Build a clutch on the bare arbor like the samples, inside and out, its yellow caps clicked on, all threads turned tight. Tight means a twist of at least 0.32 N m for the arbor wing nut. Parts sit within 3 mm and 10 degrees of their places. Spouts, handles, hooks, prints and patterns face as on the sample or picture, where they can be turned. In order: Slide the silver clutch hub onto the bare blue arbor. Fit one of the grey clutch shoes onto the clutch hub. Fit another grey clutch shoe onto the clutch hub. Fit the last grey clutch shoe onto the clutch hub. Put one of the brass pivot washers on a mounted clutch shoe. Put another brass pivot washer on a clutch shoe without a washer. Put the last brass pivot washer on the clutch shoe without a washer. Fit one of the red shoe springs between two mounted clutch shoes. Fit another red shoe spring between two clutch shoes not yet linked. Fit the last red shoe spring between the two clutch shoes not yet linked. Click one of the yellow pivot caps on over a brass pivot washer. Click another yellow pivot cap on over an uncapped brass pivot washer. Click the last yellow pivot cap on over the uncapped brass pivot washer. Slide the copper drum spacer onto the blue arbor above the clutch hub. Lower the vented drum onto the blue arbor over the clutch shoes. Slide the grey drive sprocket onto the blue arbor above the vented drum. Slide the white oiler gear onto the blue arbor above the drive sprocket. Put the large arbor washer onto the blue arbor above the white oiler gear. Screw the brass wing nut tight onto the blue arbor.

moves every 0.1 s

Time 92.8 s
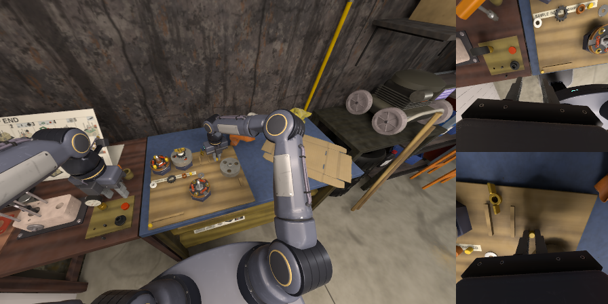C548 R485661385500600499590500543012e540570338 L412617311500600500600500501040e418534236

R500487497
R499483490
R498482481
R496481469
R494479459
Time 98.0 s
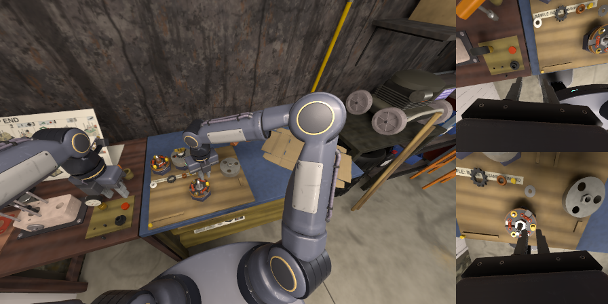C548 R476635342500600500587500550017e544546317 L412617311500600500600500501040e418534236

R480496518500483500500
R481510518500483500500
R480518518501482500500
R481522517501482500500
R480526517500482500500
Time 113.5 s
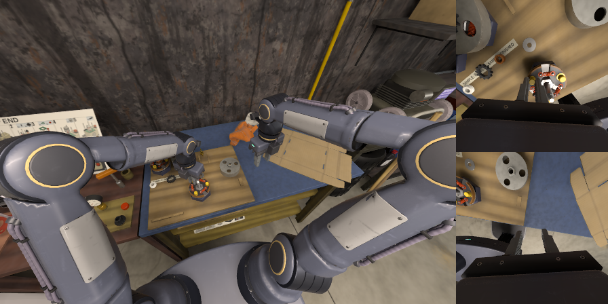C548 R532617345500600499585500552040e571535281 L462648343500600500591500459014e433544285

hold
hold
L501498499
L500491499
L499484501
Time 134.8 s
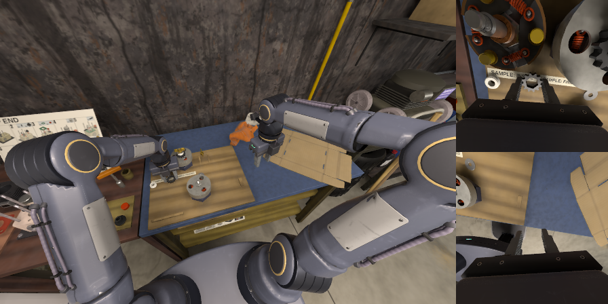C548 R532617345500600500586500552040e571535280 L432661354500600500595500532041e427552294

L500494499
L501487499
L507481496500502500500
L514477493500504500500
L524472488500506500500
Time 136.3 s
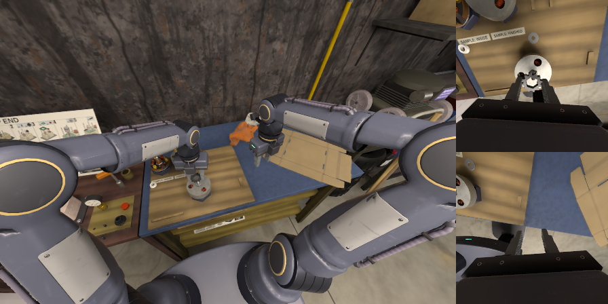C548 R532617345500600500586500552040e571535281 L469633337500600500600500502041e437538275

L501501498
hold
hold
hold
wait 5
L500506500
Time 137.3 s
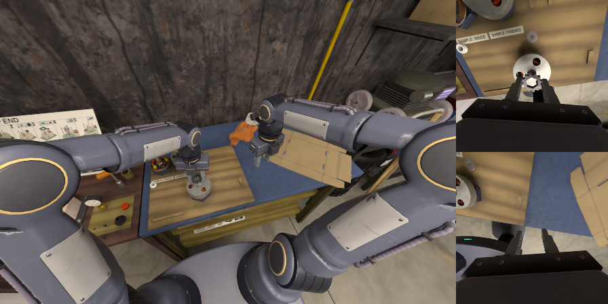C548 R532617345500600500586500552040e571535281 L469634337500600500600500502041e438538276

L499513500500501500500
L499516500
L499515499
L500511498
L500507498
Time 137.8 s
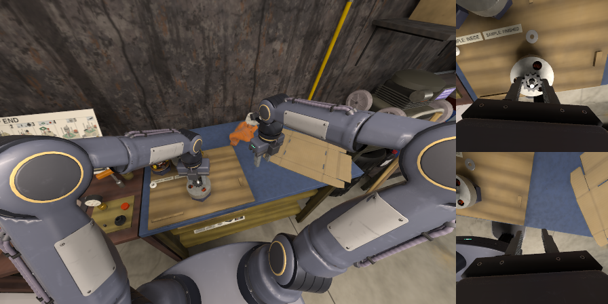C548 R532617345500600500586500552040e571535281 L469641337500600499600500501041e439540279

L500506499
L500507499
L500505499
L499503499
hold
hold
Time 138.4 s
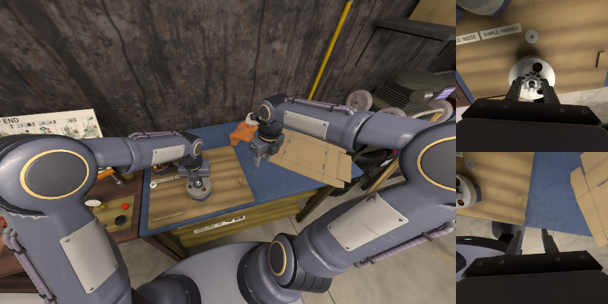C548 R532617345500600500586500552040e571535281 L469644338500600500600500501041e439540281

hold
L500499499
hold
hold
hold
L499500499500500500506
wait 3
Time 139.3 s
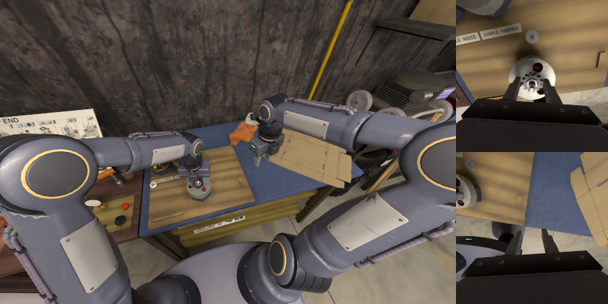C548 R532617345500600500586500552040e571535281 L469644338500600499600500501047e439541281

L500496499
L500490499
L497482499
L490475500
L479477502501501500500
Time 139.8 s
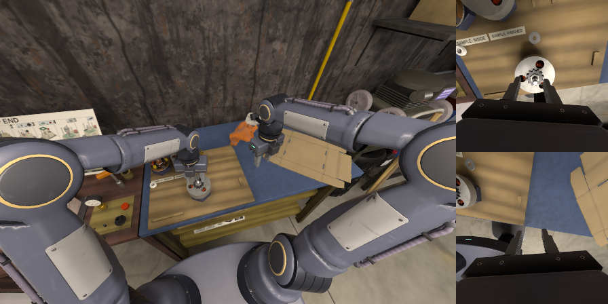C548 R532617345500600500586500552040e571535281 L466636338500600500600500501047e437539277

L464489504500502500500
L453502506500502500491
L449511507500502500500
L450517506500502500500
L453520506500502500500
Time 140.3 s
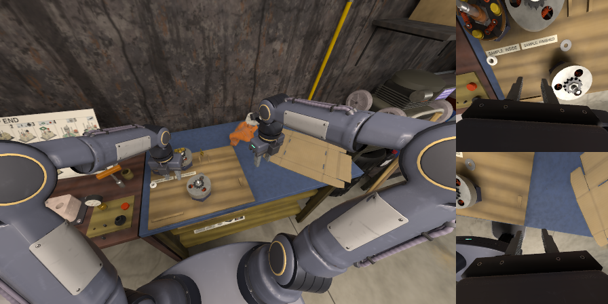C548 R532617345500600500586500552040e571535281 L441640342500600499600500497038e427540276

L453522506500502500500
L454524506501502500500
L457523506501502500500
L462522505500502501500
L469519504
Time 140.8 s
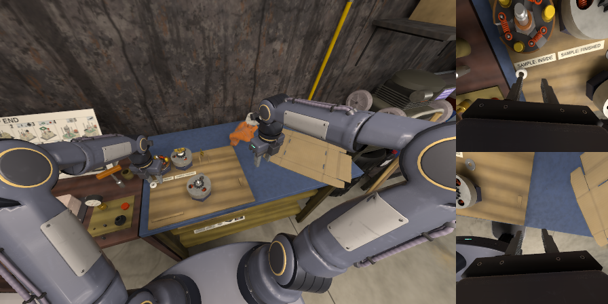C548 R532617345500600500586500552040e571535281 L418653345500600499600500493038e419546282

R500500499 L478514502500501500500
L487508501
L495503500
hold
hold
hold
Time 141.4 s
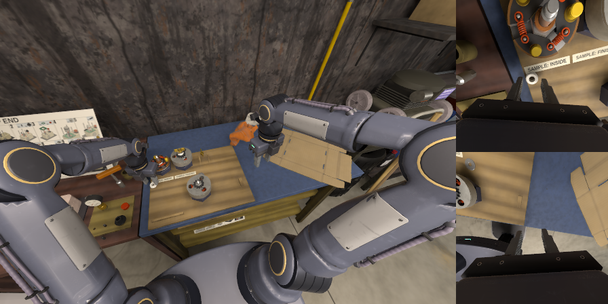C548 R532617345500600500586500552040e571535281 L413656346500600500600500493038e416549284

hold
L500505499
L501510499
L501511499
L500509499
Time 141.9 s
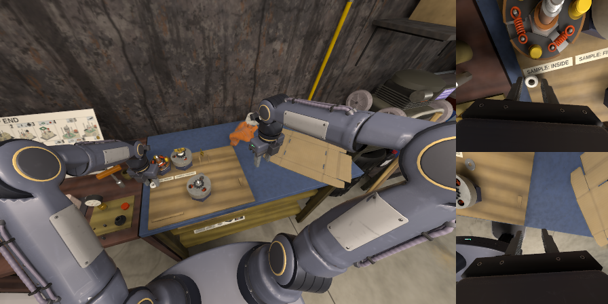C548 R532617345500600500586500552040e571535281 L413660346500600499600500493038e415550286

L500506499
L500503499
hold
L500500499
L500500499500500500484
hold
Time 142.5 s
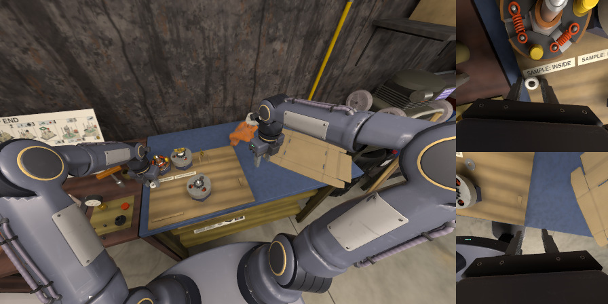C548 R532617345500600500586500552040e571535281 L413662346500600499600500493038e415551287

hold
hold
hold
hold
L500493499
L501487499
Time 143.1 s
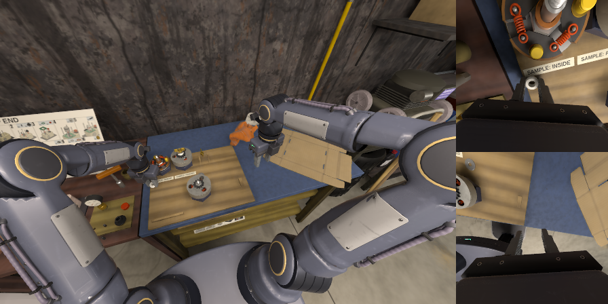C548 R532617345500600500586500552040e571535281 L413660346500600499600500493025e415551286

L508480498
L517477497
L529475495
L539475493
L544476492
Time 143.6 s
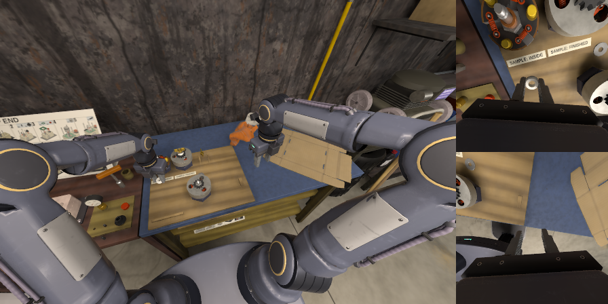C548 R532617345500600500586500552040e571535281 L427647344500600500600500493025e421544280

L545478492
L548479492
L547481492
L547482492
L548483492
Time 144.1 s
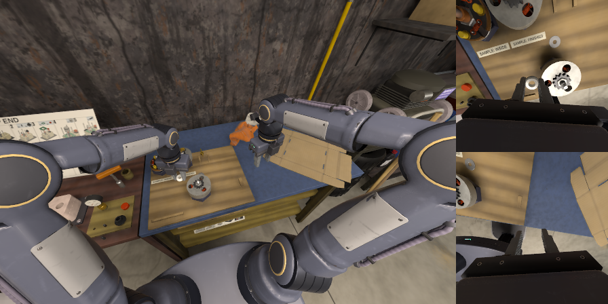C548 R532617345500600500586500552040e571535281 L454637340500600500600500493025e430539276

L544487492
L537491493
L526496495
L517500497
L508501498
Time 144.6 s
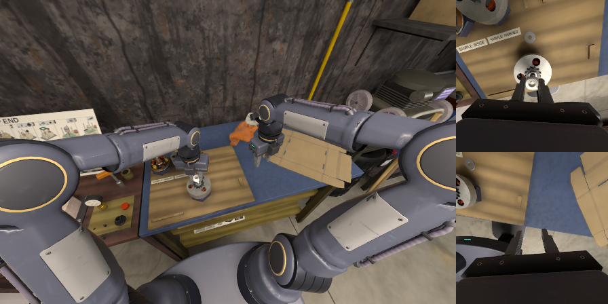C548 R532617345500600500586500552040e571535281 L469634337500600499600500493025e437538276

hold
hold
hold
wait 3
L499508499
L499516499
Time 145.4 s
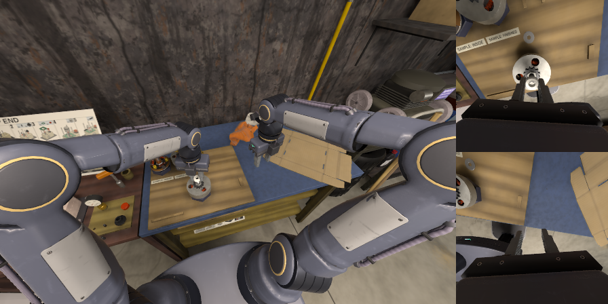C548 R532617345500600500586500552040e571535281 L469635338500600499600500493025e437539277

L499514499
L500508499
L500505498
L499505499
L499504499
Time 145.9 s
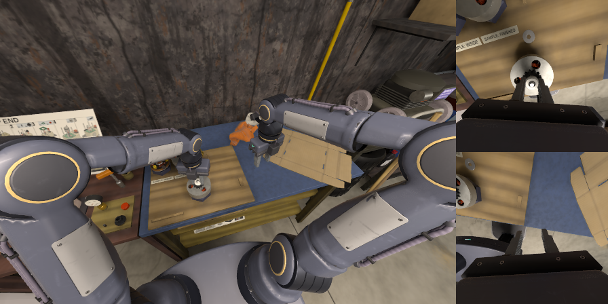C548 R532617345500600500586500552040e571535281 L469641337500600499600500493025e438540279

L500503499
hold
hold
L500500499500500500506
hold
hold
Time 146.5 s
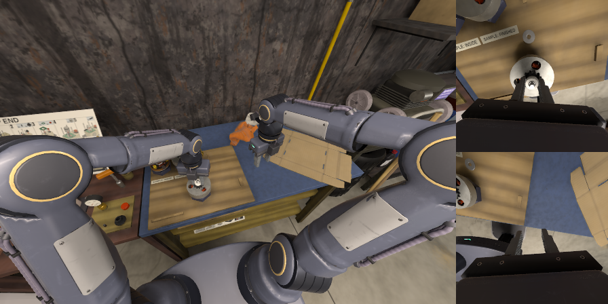C548 R532617345500600500586500552040e571535281 L469642337500600499600500493031e438540280

hold
L499498499
L499492499
L499485500
L499482507
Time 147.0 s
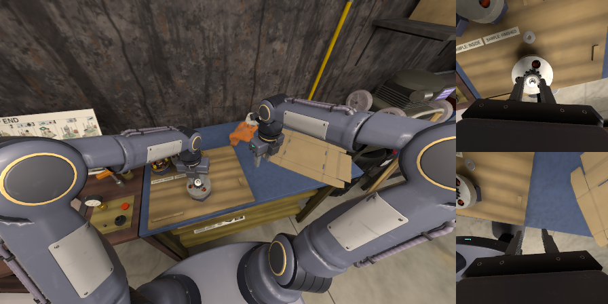C548 R532617345500600500586500552040e571535281 L469639338500600499600500493031e437539278

L498485517501500500512
L497499528
L496514535
L496525534
L497531530
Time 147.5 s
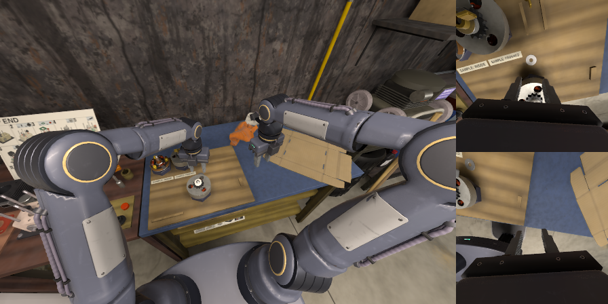C548 R532617345500600500586500552040e571535281 L467643354500600500600500493043e440546289

L498532521
L498529511
L499522505
L499515501
L499507499
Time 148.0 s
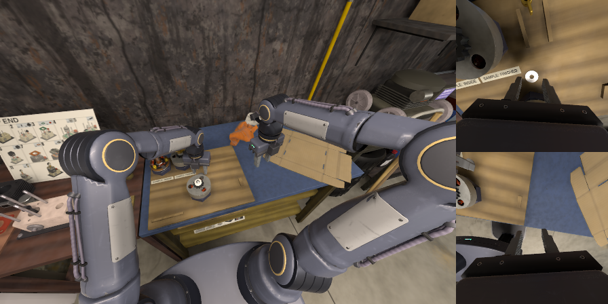C548 R532617345500600500586500552040e571535280 L467656359500600500600500493043e442554298

hold
L500499499
hold
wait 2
L499505500
L499511500
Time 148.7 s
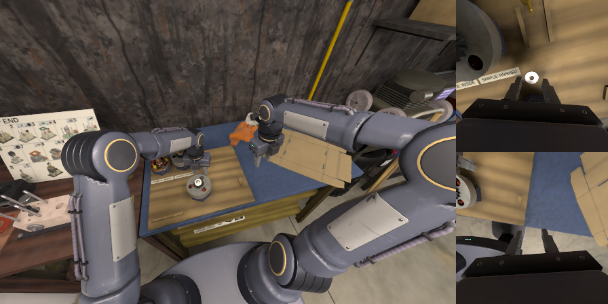C548 R532617345500600500586500552040e571535281 L467657360500600500600500493043e442554299

L499512500
L500510499
L500506499500499500500
L500504499
L500501499500500500500
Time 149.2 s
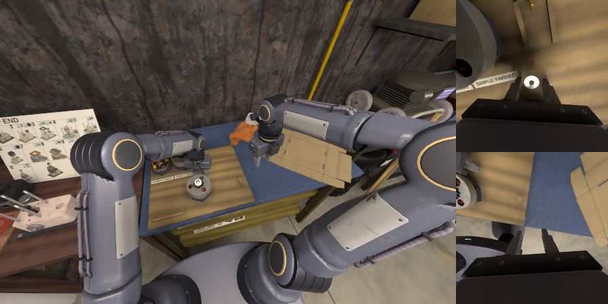C548 R532617345500600500586500552040e571535281 L467662360500600500600500493043e443557301

hold
L499500499500500500484
hold
hold
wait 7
L500494498
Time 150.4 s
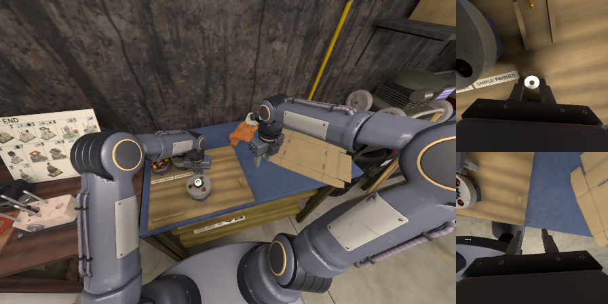C548 R532617345500600500586500552040e571535281 L467662360500600500600500494031e443557301

L500487498
L500478499
L500471498
L501463491
L501459482
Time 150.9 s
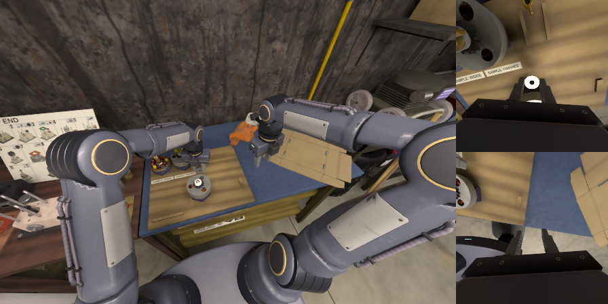C548 R532617345500600500586500552040e571535280 L467647357500600500600500494031e441551295

L502461472
L503467465
L504476464
L503485466
L502494475
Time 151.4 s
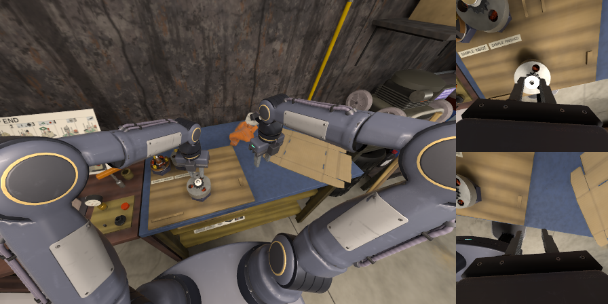C548 R532617345500600500586500552040e571535281 L469633340500600500600500493031e438539279

L501501484
L501502492
hold
hold
hold
L499500499
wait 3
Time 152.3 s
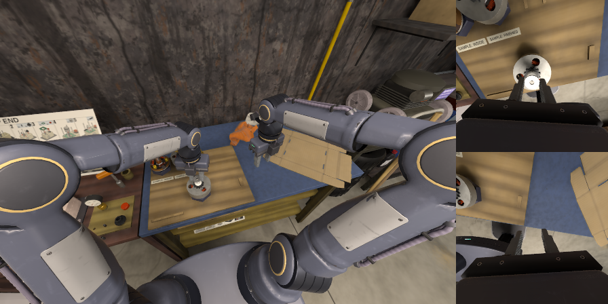C548 R532617345500600500586500552040e571535281 L469634338500600500600500494031e437538276

L500503499500501500500
L500506500
L500507500
L499505499
L499505498
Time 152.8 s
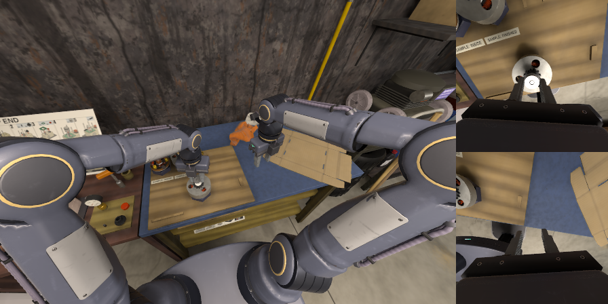C548 R532617345500600500586500552040e571535281 L469637338500600500600500493031e437539278

L500505499
L500505499
L499503499
L499501499
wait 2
L500500499500500500510
L500500499500500500505
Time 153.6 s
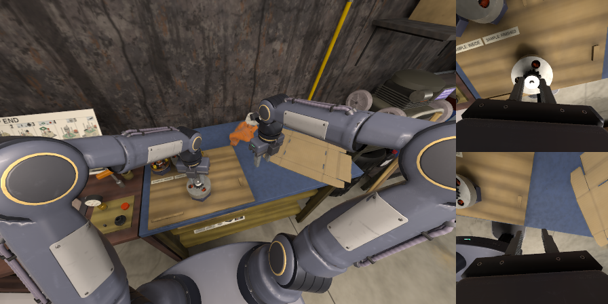C548 R532617345500600500586500552040e571535281 L469639338500600500600500493031e438539279

hold
hold
hold
hold
R497501501500498500500 L499495499
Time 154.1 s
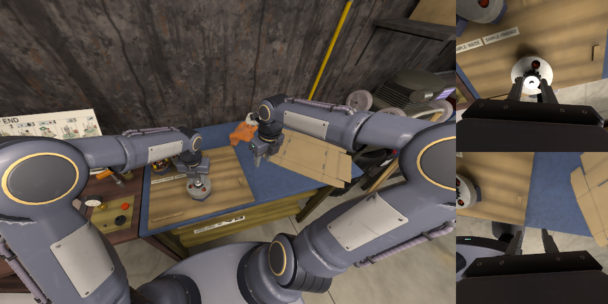C548 R532617345500600500586500552040e571535281 L469639338500600499600500493036e438539279

R491504505500495500500 L499487499
R483507511500491500500 L494482496
R477511516500486500500 L483481491
R472514520501483500500 L469481485500499500500
R471515520501482500500 L460483481500498500500
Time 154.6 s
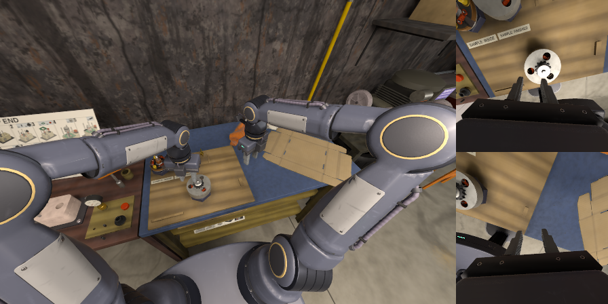C548 R521623353500600500571500570040e569539295 L460630333500600500600500494036e433536271

R470515520500482501518 L455484478500497500504
R470515521500482501500 L454485478
R471515521501482500500 L454486478500498500500
R471515521501482500500 L454486478500498500500
R470516521501482500500 L452487477500498501500
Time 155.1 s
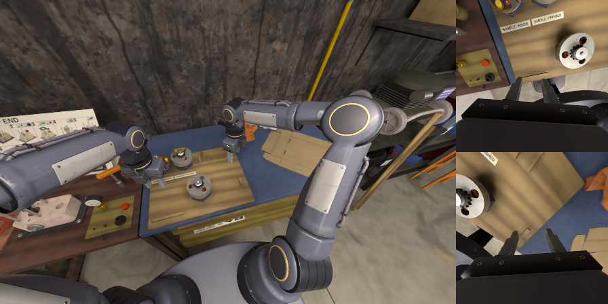C548 R505632365500600499543500590058e562548315 L435622322501600500600499498040e422534252

R471515521500483500500 L454488478500498501500
R471515521500482500500 L456488478499498500500
R471515521501482501500 L461490481499498500500
R470516521501482501500 L468492485
R470516522501482500500 L479495489500499501500
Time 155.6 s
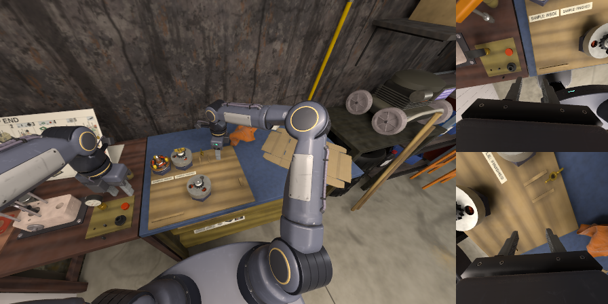C548 R488640377500600499510500599058e550560331 L414617312500600500600500501040e418534238

R471516522500482500500 L488498493
R472515521500482501500
R472515521501482501500
R472516521501482500500 L501499499
R473515520501483500500
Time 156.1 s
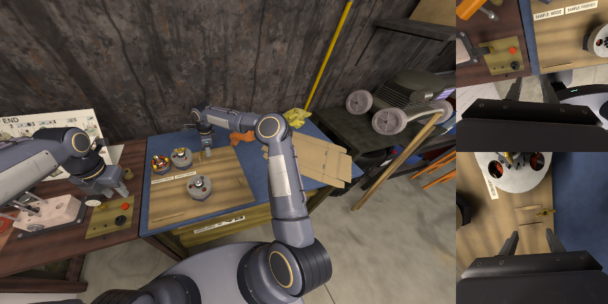C548 R473649389500600499476501597058e534575340 L412617311500600500600500501040e418534236

R475514518501485500500
R481511514501488500500
R488507509500492501500
R493504505500495501500
hold
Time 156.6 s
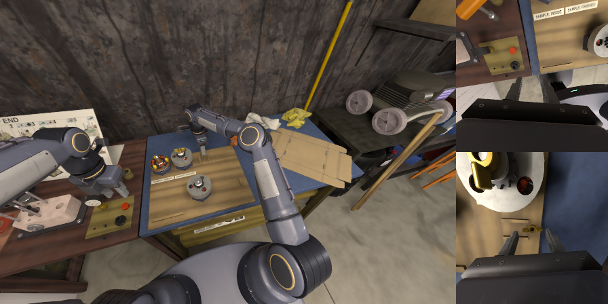C548 R464654395500600499459501591058e522585343 L412617311500600500600500501040e418534236

R500500500501500500500
hold
hold
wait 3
R502499499
hold
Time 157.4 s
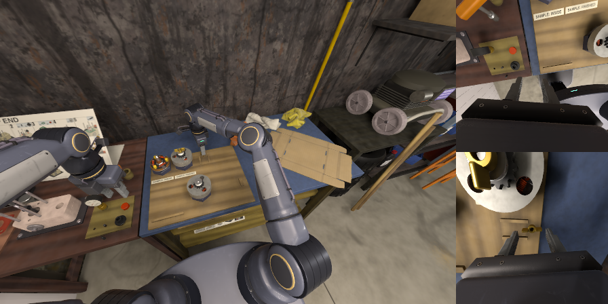C548 R465654395500600500460500592058e522585343 L412617311500600500600500501040e418534236

hold
R501499499
hold
R501500499
R500506499500501500500
R500511498
R500512499500501500500e501510503
R500511499
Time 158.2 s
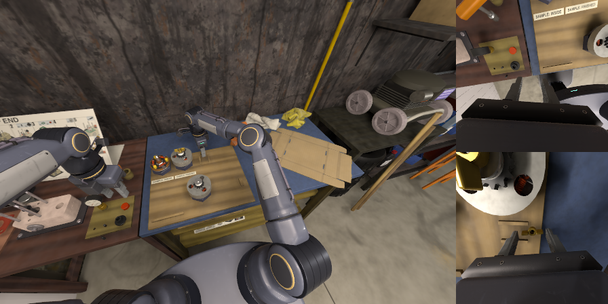C548 R464658395500600500461500592058e522587344 L412617311500600500600500501040e418534236

R501508499
R501503499
R501501499
R500500499500500500482
hold
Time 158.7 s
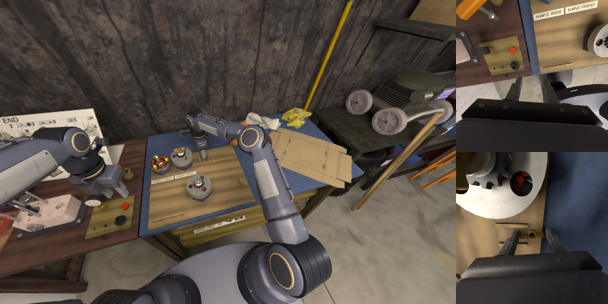C548 R464661395500600500461500592058e522589344 L412616311500600500600500501040e418534236

hold
hold
hold
hold
R501499499500500500493
R501499499500500500504
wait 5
R501493499
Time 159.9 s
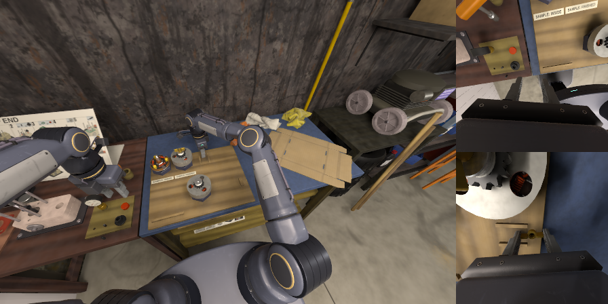C548 R464660395500600500461501592046e522589344 L412616311500600500600500501040e418534236

R501487498500499500500
R501482491500496500500
R502481481500492500500
R504478470500487500500
R504478463500483500500
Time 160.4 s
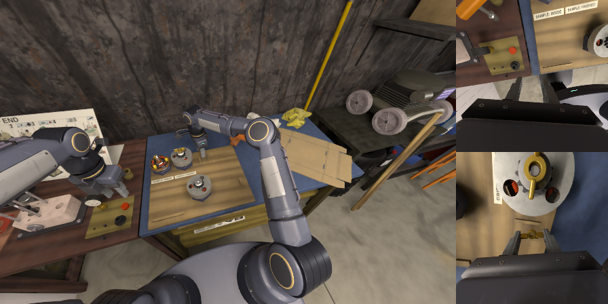C548 R465650386500600500447500585046e527580342 L412616311500600500600500501040e418534236

R504479459500482500500
R504481459499482500500
R505481459499481500500e519481492
R504482459499482500500
R504483459500482500500
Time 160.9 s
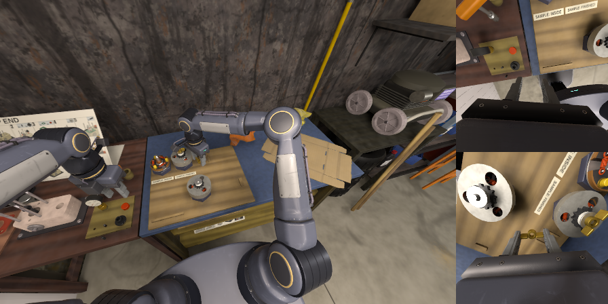C548 R467641364500600500422500562046e538567336 L412617311500600500600500501040e418534236

R504483460500481500500
R504483459499481500500
R504485460499482500500
R504488463500484500500
R503491468500486500500
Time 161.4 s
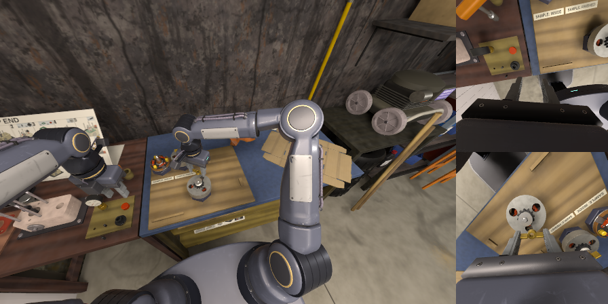C548 R469633343500600500406500533046e544558330 L412617311500600500600500501040e418534237

R502496476499489500500
R502500484499493500500
hold
R501499498
hold
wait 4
